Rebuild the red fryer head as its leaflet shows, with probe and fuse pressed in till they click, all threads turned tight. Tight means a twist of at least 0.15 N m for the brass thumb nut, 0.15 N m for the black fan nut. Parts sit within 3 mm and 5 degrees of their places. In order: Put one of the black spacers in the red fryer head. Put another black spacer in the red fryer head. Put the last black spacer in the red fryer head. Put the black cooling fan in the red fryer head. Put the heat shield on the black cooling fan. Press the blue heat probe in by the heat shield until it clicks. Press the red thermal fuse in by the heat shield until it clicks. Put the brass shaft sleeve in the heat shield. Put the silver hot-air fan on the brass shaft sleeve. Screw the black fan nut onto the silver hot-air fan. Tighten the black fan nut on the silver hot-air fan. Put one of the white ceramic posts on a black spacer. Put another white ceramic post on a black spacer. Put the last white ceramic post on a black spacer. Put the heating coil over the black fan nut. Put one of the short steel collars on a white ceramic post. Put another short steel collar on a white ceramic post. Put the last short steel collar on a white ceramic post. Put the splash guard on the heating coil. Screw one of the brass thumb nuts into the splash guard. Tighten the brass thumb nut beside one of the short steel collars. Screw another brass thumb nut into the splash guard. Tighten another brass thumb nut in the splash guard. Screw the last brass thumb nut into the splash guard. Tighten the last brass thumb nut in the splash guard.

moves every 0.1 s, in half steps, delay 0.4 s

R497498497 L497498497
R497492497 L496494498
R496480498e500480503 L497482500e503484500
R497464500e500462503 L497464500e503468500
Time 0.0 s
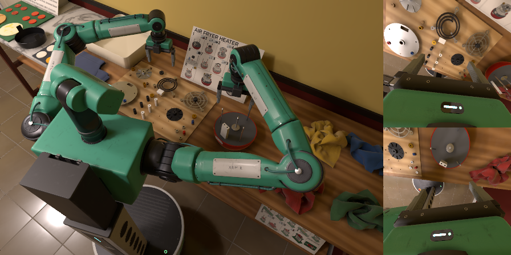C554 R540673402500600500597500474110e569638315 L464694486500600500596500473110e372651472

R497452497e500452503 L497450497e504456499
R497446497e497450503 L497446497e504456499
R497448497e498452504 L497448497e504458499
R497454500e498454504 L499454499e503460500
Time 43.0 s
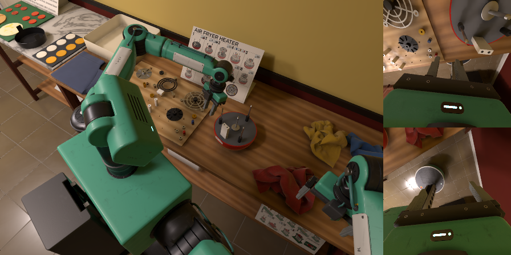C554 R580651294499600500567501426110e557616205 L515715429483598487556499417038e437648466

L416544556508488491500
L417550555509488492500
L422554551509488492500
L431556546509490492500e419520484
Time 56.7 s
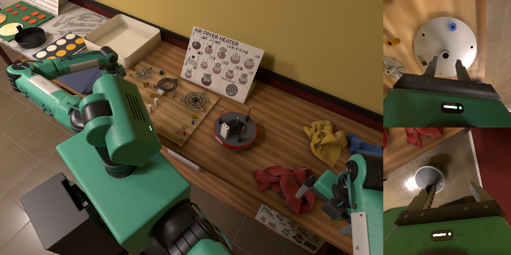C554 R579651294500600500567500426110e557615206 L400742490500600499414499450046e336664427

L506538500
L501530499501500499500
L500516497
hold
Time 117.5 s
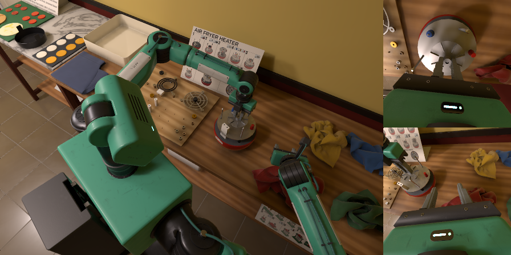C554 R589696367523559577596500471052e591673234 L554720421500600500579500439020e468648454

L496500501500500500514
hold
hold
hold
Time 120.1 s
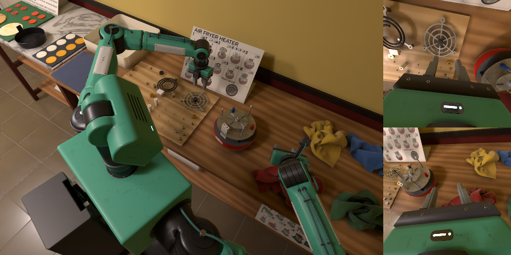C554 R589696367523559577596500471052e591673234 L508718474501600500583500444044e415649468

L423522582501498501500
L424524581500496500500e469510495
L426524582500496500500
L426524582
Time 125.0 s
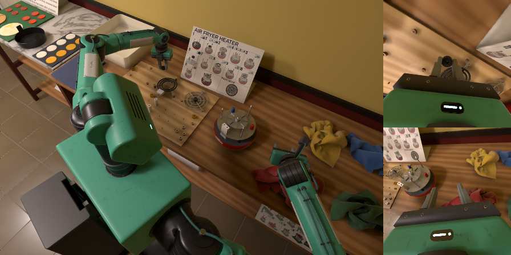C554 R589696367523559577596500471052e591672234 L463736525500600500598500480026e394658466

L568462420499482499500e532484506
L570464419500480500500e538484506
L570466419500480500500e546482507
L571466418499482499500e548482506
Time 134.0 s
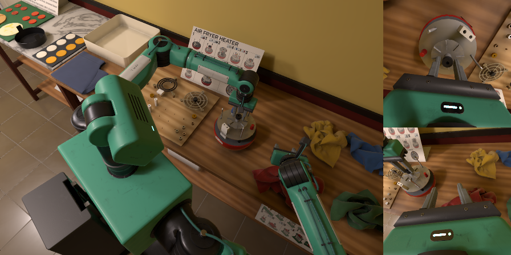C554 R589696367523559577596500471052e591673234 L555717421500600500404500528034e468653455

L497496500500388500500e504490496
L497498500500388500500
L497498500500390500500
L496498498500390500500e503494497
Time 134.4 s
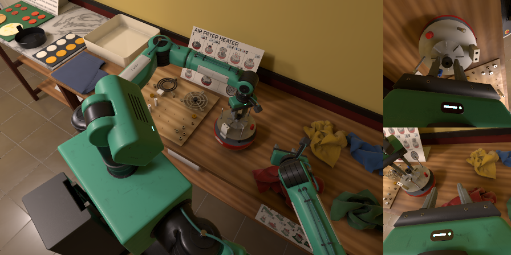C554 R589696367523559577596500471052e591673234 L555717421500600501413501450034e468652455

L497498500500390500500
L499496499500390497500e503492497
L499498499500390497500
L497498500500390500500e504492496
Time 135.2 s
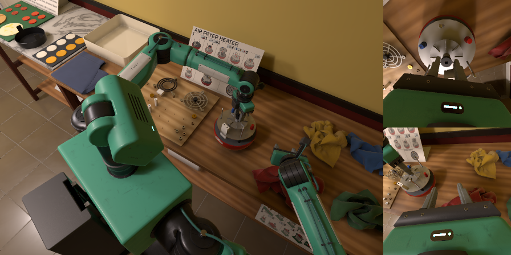C554 R589696367523559577596500471052e591673234 L555717421500600501553501415034e469648454

L497498500500390500500e504494496
L499498501500390500500
L497498500499390499500e506486495
L496498501499396499500
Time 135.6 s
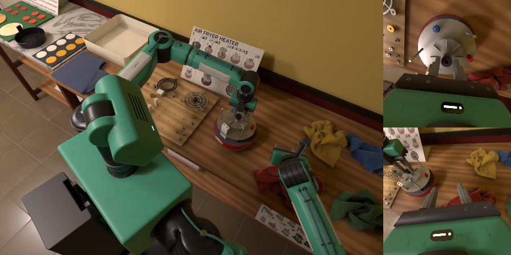C554 R589696367523559577596500471052e591673234 L555717421499600500598501480034e469647454

L496496501500434500500
L497498500500474500500
hold
L497500500500500500466
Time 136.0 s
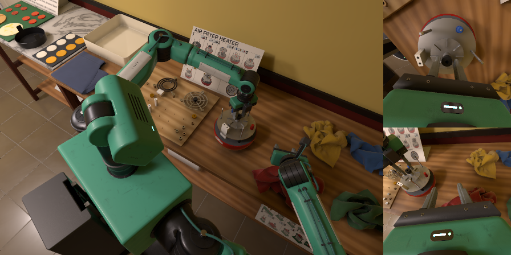C554 R589696367523559577596500471052e591673234 L555717421499600499583501556034e469644453

hold
hold
hold
L497498500500508500500
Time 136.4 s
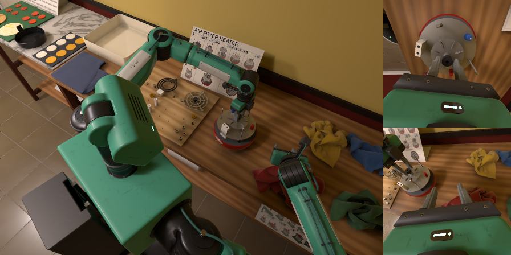C554 R589696367523559577596500471052e591673234 L555717421499600499570501572030e469644453

L497498500500546500500
L497498500500586500500e503512500
L496498501500606500500
L497498500500610500500e503512500
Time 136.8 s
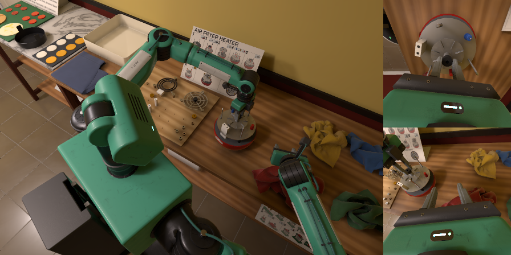C554 R589696367523559577596500471052e591673234 L555717421499600499571501570026e469644453

L497498500500610500500
L497498500500610500500e503510500
L499498501500610500500
L499498501500610500500
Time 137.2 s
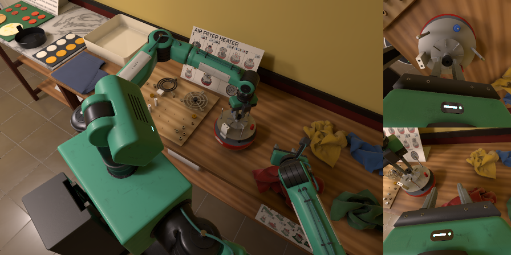C554 R589696367523559577596500471052e591673234 L555717420499600500600501508026e469646453

L500498500500612500500e504510499
L500498500500612500500
L499498499500610500500
L499498499500610500500e504508499
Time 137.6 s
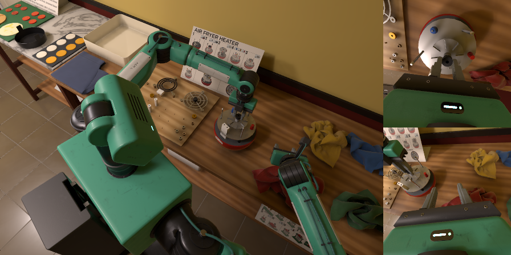C554 R589696367523559577596500471052e591673234 L554717421499600500575501434026e469648454

L499498499500612500500
L500498497500612500500
L500498497500612500500e506508498
L500498497500610500500
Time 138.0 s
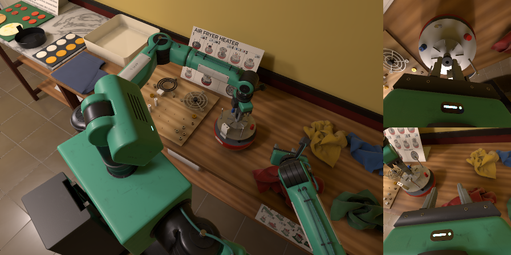C554 R589696367523559577596500471052e591673234 L554717421499600500505500400025e468650455

L500498497500610500500e500506500
L500498497500612500500
L499498496500612500500e500506500
L499498496500610500500
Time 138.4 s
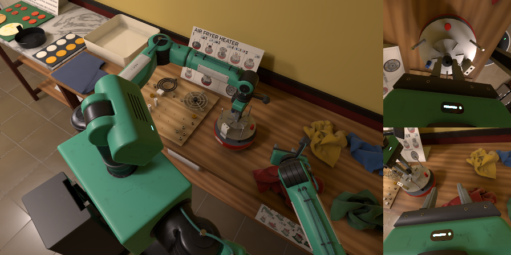C554 R589696367523559577596500471052e591673234 L554717421500600501431500428025e468651455

L499498496500610500500
L499500496499612499500e504506499
L499500496499612499500
L498500494500610500500
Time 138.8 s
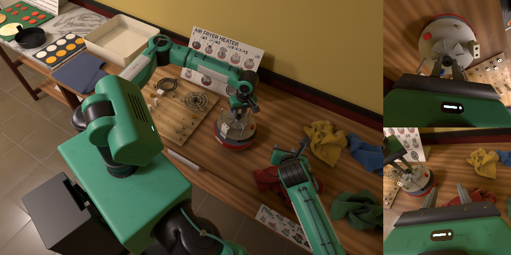C554 R589696367523559577596500471052e591673234 L555717421500600501400500500025e468653455

L496500496499610501500
L496500496499612501500e506508498
L496500496499612501500
L497500497500604500500
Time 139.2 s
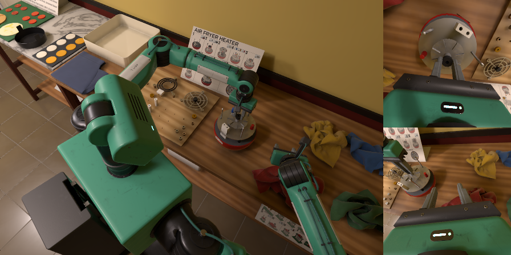C554 R589696367523559577596500471052e591673234 L555717421501600500431500572025e468654455

L497500497500566500500e507502496
hold
L496498498500504500500
hold
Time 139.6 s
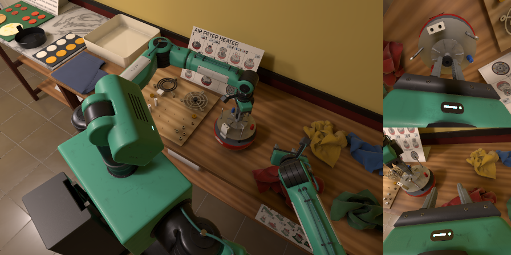C554 R589696367523559577596500471052e591673234 L555717421501600499502501600025e468656455

L496498498500500500510
L496498498500500500509
hold
hold
L497500500500492500500
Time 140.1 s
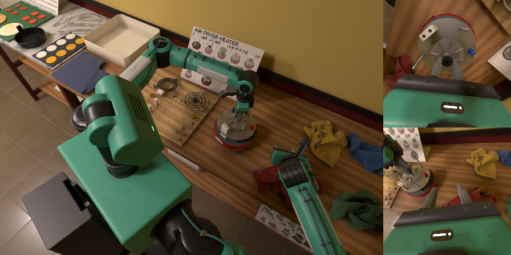C554 R589696367523559577596500471052e591673234 L555717421500600499514501599025e468655455

L497500500500454500500
L497498500500412500500
L496498501500390500500e501494499
L496498501500386500500
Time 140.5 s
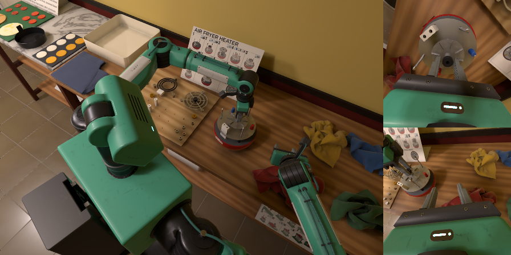C554 R589696367523559577596500471052e591673234 L555717421500600499513501599034e468655455

L497498500500386500500
L497500500500386500500e501498499
L497498500501386499500
L497498500501386499500e503492497
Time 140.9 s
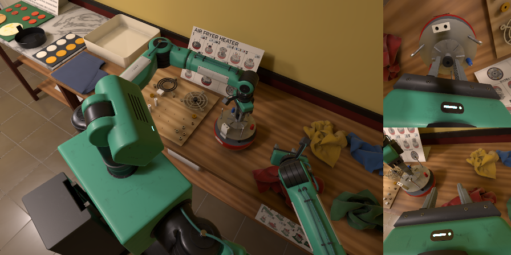C554 R589696367523559577596500471052e591673234 L555718421500600500452500588034e468654455

L496498498499388499500
L496498501499386499500e501494499
L496498501500386500500
L497498500500386500500
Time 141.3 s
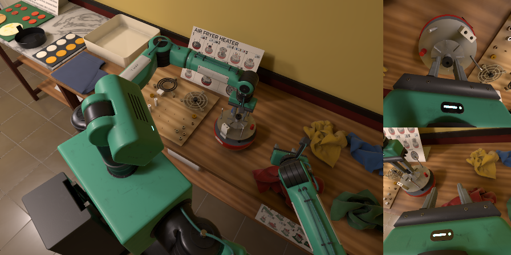C554 R589696367523559577596500471052e591673234 L555717421501600500403500524034e468653455

L499498499500388500500e504494496
L497498500500386500500
L497498500500386500500
L496500498499386499500e503492497
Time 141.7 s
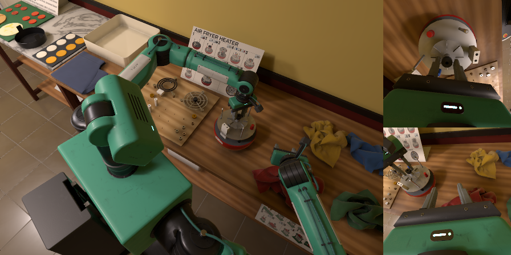C554 R589696367523559577596500471052e591673234 L554718421500600501417501445034e468652455

L496498498499386499500
L497496500500386500500
L497498500500386500500e509494495
L497500500500388500500
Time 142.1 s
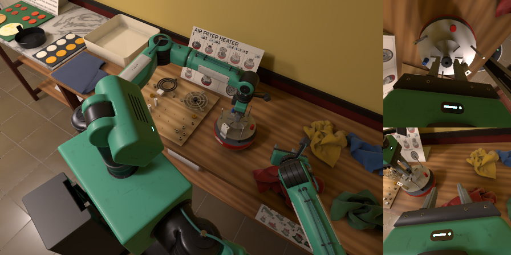C554 R589696367523559577596500471052e591673234 L555718421499600501484501401034e468650454

L497498500500388500500
L497500500500386500500e504494496
L497498500501386499500
L497498500500386497500
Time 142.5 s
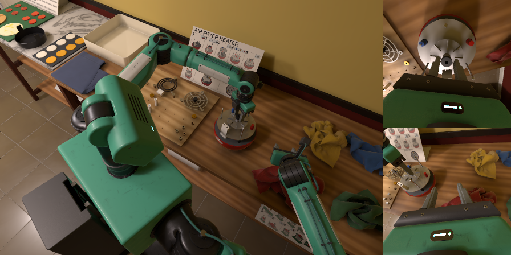C554 R589696367523559577596500471052e591673234 L555718421499600500562501422034e469648454

L497498500500386497500e503492497
L499498501499386499500
L500498500500386500500e506490495
L497500500500394500500
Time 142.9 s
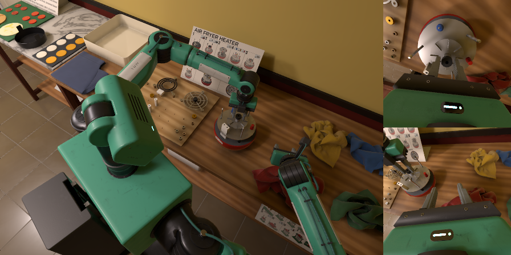C554 R589696367523559577596500471052e591673234 L555718420499600500600501492034e469647454

L497498500500432500500
hold
hold
L496498501500500500466
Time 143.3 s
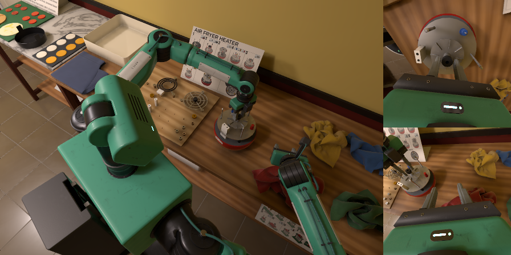C554 R589696367523559577596500471052e591673234 L555718421499600499573501568034e469644453

hold
L497498500
hold
L496498498501508499500
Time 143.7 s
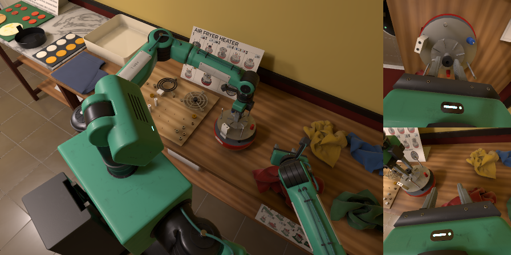C554 R589696367523559577596500471052e591673234 L555718421499600499558501582034e469644453

L496498498500546500500e501500499
L496498498500588500500
L496498498500610500500
L496498498500614500500e501514501
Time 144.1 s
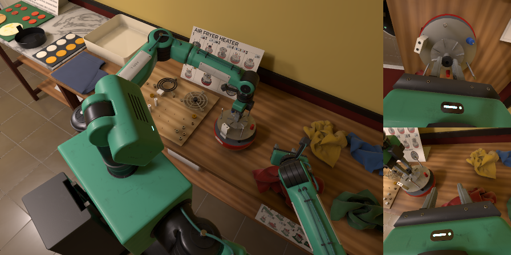C554 R589696367523559577596500471052e591673234 L555718421499600499558501581027e469644453

L497498500500614500500
L497498500500614500500
L497498500500614500500e503512500
L497498500500614500500
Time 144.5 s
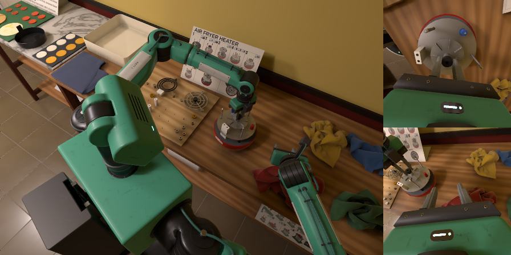C554 R589696367523559577596500471052e591673234 L555718421499600500595501532027e469646454

L499498499500614500500
L499498499501614501500e506508498
L499498499501614501500
L499498499501614501500
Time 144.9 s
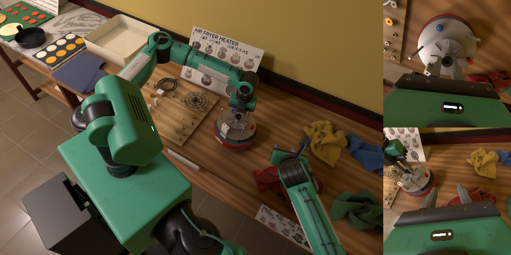C554 R589696367523559577596500471052e591673234 L554718421500600500588500452027e468648454

L499498499501614501500e506506498
L499498499501614501500
L500498497500614500500
L500498497500614500500e500508500
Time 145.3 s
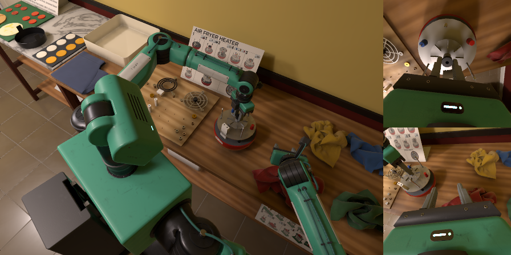C554 R589696367523559577596500471052e591673234 L554718421500600500524500403027e468651455

L500498497500614500500
L499498496500614500500e504508499
L499498496500614500500
L499498496500614500500e500504500
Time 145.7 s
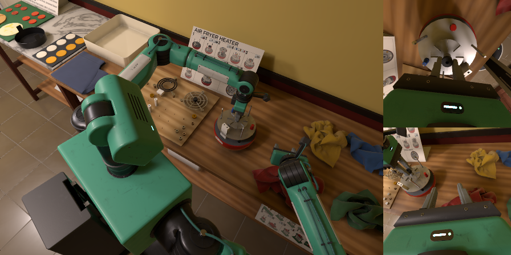C554 R589696367523559577596500471052e591673234 L554718421500600501444500417027e468652455

L499498496500614500500
L499498496500614500500
L499498496500614500500e500508500
L498498494500614500500
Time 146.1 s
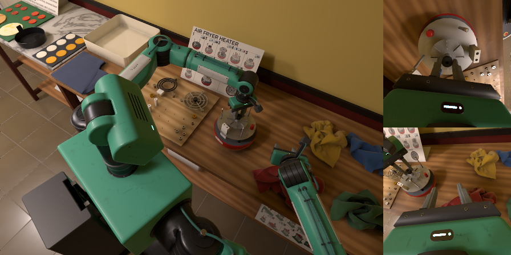C554 R589696367523559577596500471052e591673234 L554718421500600501401500485027e468653455

L496498496499614501500
L496498496499614501500e506506498
L496498496500614500500
L496498496500608500500
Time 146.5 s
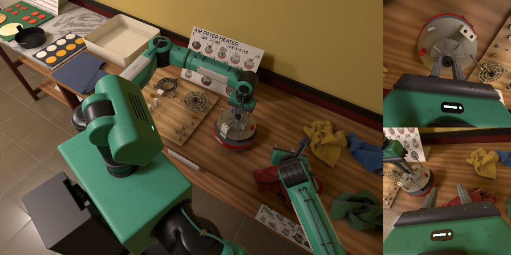C554 R589696367523559577596500471052e591673234 L555718421501600500422501562027e468654455

L497498497500568500500
L496498498500526500500
hold
hold
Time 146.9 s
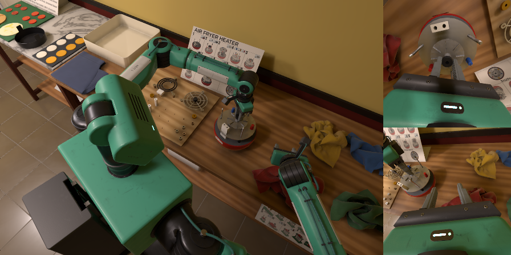C554 R589696367523559577596500471052e591673234 L555718421501600499493501600027e468656455

L496498498500500500510
L496498498501500501507
hold
L497498500500498500500
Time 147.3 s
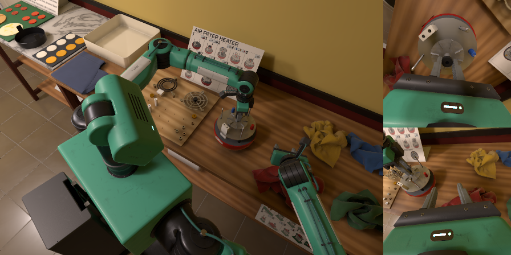C554 R589696367523559577596500471052e591673234 L555718421501600499514501599027e468656455

L497500500499490499500e501494499
L496500501500454500500
L497498503500412500500
L497496500500390500500e501496499
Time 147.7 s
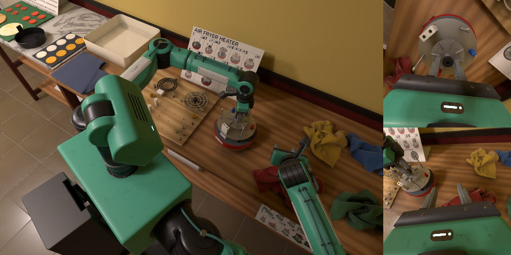C554 R589696367523559577596500471052e591673234 L555718421500600500514500599034e468656455

L497498500500386500500
L497498500501386499500
L497498500501386499500e501496499
L496498501499388499500
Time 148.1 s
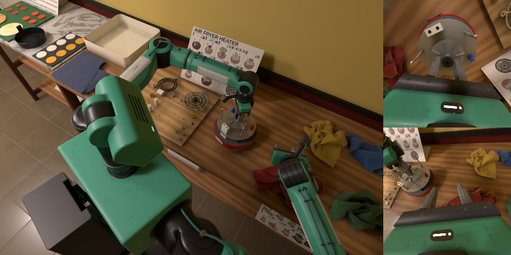C554 R589696367523559577596500471052e591673234 L555718421500600499471501596034e468655455

L494498500499388499500e501492499
L494500500500386500500
L497496500500386500500
L499496499500386500500e503496497
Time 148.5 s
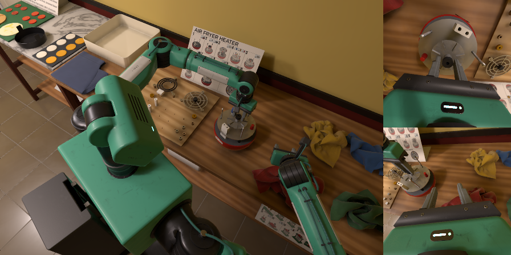C554 R589696367523559577596500471052e591673234 L555718421501600500410501544034e468654455

L497498500500386500500
L497498500500386500500e503494497
L497498500500386500500
L497498500500386500500e503494497
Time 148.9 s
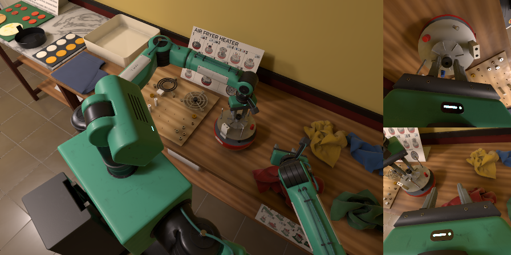C554 R589696367523559577596500471052e591673234 L555718421501600500407501464034e468653455

L496500498500386500500
L497498500501386499500e503494497
L497498500500386497500e503492497
L499496499499388499500
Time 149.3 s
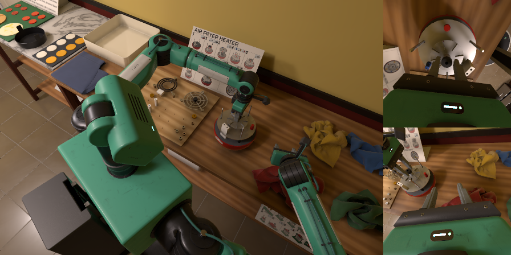C554 R589696367523559577596500471052e591673234 L555718421500600501464500407034e469651454

L497498500499388499500e503492497
L497498500500386500500
L497498500500386500500
L497498500499386499500e504490496
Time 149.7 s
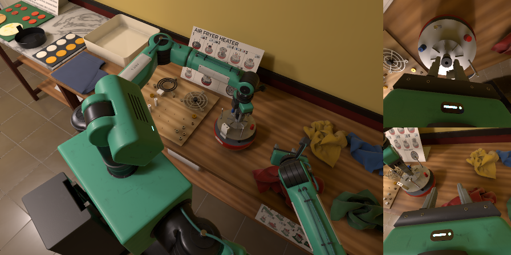C554 R589696367523559577596500471052e591673234 L555718421500600501545501411034e469649454

L497498500499386499500
L497496500500386500500
L497498500500386500500e504492496
L497498500501386499500
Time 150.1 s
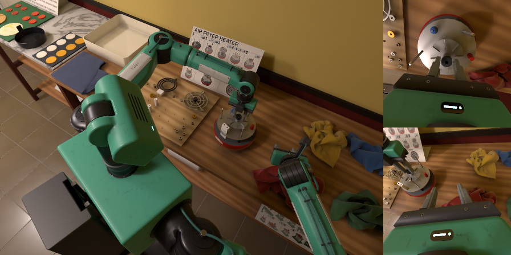C554 R589696367523559577596500471052e591673234 L555718421499600500596501472034e469647454

L497498500501394499500
L497498500499432499500
L497498503499474499500
hold
